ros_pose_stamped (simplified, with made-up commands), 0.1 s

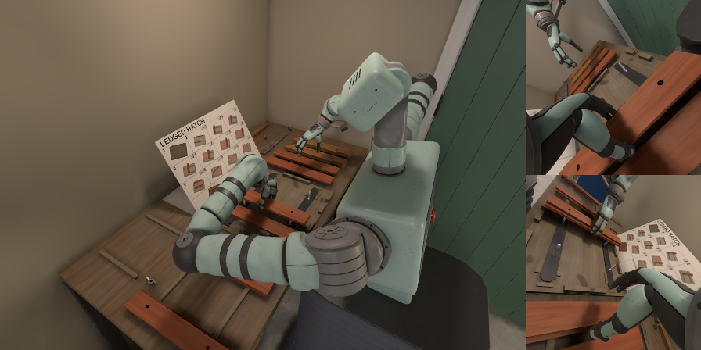R 390 -340 121, 0 0 -100, 64 77 0, 70, tips 12 -2 104, 18 80 105, 3 81 105. L 406 -47 71, 0 11 -99, 0 99 11, 53, tips 13 -6 105, 18 -71 106, 3 -71 105. Base. Camera 57 564 713, 41 -68 -60, -85 -52 1
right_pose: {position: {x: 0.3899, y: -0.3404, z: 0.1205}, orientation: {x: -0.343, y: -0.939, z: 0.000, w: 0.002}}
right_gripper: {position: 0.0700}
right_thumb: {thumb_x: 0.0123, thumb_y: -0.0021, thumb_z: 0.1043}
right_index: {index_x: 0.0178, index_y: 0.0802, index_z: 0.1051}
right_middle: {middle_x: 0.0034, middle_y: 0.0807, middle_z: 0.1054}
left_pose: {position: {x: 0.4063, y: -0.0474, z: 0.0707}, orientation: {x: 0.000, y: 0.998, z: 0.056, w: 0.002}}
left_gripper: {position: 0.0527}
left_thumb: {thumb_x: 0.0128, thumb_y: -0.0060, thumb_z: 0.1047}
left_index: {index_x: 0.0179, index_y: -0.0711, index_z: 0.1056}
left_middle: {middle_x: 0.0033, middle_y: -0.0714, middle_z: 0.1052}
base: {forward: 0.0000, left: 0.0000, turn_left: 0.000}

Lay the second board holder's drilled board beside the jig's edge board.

right_thumb: {thumb_x: 0.0124, thumb_y: -0.0025, thumb_z: 0.1042}
right_index: {index_x: 0.0177, index_y: 0.0804, index_z: 0.1051}
right_middle: {middle_x: 0.0034, middle_y: 0.0802, middle_z: 0.1053}
left_pose: {position: {x: 0.4076, y: -0.0472, z: 0.0686}, orientation: {x: 0.000, y: 0.998, z: 0.056, w: 0.002}}
left_gripper: {position: 0.0378}
left_thumb: {thumb_x: 0.0138, thumb_y: -0.0273, thumb_z: 0.1027}
left_index: {index_x: 0.0176, index_y: -0.0580, index_z: 0.1046}
left_middle: {middle_x: 0.0033, middle_y: -0.0634, middle_z: 0.1041}
